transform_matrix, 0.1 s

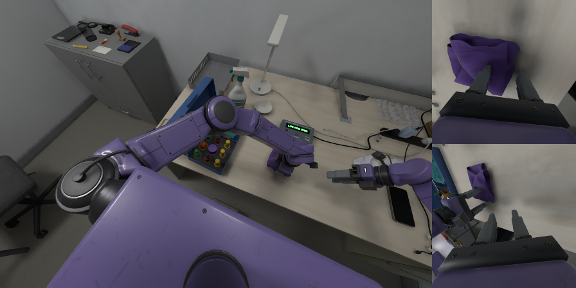R 449 -338 120, -6 56 -83, 7 -82 -56, 34. L 443 -156 25, 8 0 -100, -100 4 -8, 56. Base. Head 25 62. Camera 109 27 697, 43 20 -88, 42 -91 0
right matrix: 0.996 0.075 -0.056 0.449 0.094 -0.822 0.562 -0.338 -0.004 -0.565 -0.825 0.120; gripper: 0.034
left matrix: -0.038 -0.996 0.079 0.443 -0.999 0.038 0.000 -0.156 -0.003 -0.079 -0.997 0.025; gripper: 0.056
base: 0.000 0.000 0.000
head: 0.435 1.082

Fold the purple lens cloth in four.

left matrix: -0.039 -0.996 0.081 0.443 -0.999 0.039 0.000 -0.155 -0.003 -0.081 -0.997 0.015
